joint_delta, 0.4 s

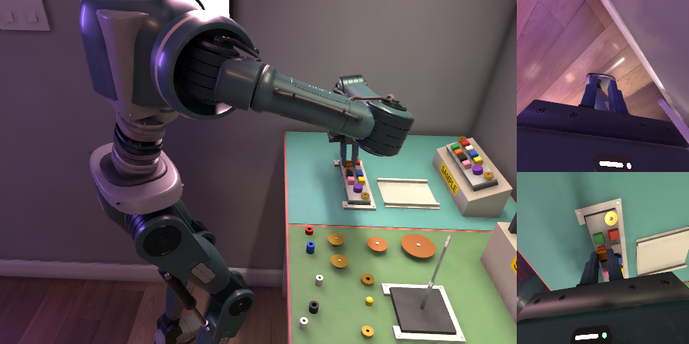R joints 70 42 -89 100 -113 81 5, 465 -192 860, 9 -6 -99, 82 -57 11, 16. L joints 6 2 147 27 164 23 138, -7 319 404, -3 -1 -100, 100 1 -3, 21. Torso joints 429. Base. Camera -238 -823 1454, 45 69 -57, 84 -54 1

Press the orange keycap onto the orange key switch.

R493500497496494492500495 B500500500
